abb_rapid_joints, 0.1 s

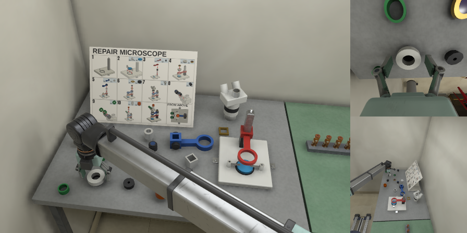R joints 31 87 222 225 0 -87 59, 825 -469 25, 0 0 -100, -100 0 0, 78. Torso joints 587. Base. Camera 486 142 891, 9 -73 -67, -99 -12 1
MoveAbsJ [31.2,87.2,221.5,224.7,0.0,-87.0,59.0], vmax, fine, tool0;
g_MoveTo 77.5;
Set_torso [587.1];
Set_base [0.0,0.0,0.0];

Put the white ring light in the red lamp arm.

g_MoveTo 37.5;
